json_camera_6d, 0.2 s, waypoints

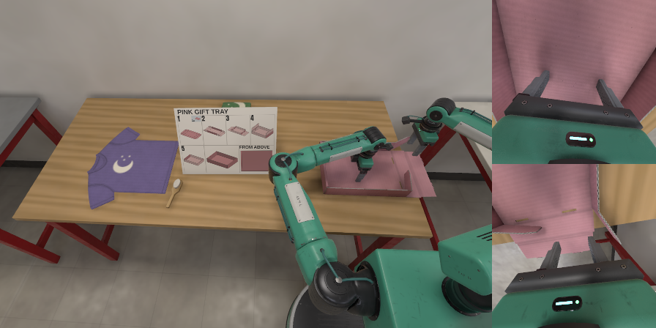R 717 -70 1104, 4 60 80, 7 -80 60, 56. L 487 25 1141, 4 58 81, -5 82 -58, 96. Base. Camera 1777, -4 -58 -81
{"right": {"position": [0.717, -0.070, 1.104], "rotation": [-0.997, -0.028, 0.072, 0.066, -0.797, 0.600], "gripper": 0.056}, "left": {"position": [0.487, 0.025, 1.141], "rotation": [0.998, 0.017, -0.067, -0.052, 0.815, -0.577], "gripper": 0.096}, "base": [0.000, 0.000, 0.000]}

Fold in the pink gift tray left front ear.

{"right": {"position": [0.713, -0.111, 1.157], "rotation": [-0.997, -0.026, 0.074, 0.067, -0.785, 0.616], "gripper": 0.056}, "left": {"position": [0.488, 0.034, 1.153], "rotation": [0.998, 0.024, -0.054, -0.051, 0.814, -0.579], "gripper": 0.096}, "base": [0.000, 0.000, 0.000]}
